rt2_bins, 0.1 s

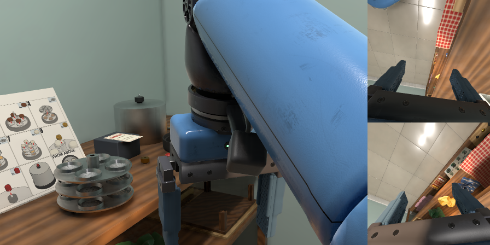R 566 -85 206, 17 4 -99, -26 97 0, 94. L 470 305 186, 22 -18 -96, 52 85 -4, 94. Base. Camera 215 -62 398, 98 3 -22, 2 -100 -4

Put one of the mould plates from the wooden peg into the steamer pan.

0 128 128 128 128 128 128 0 128 130 133 124 119 112 0 128 128 128
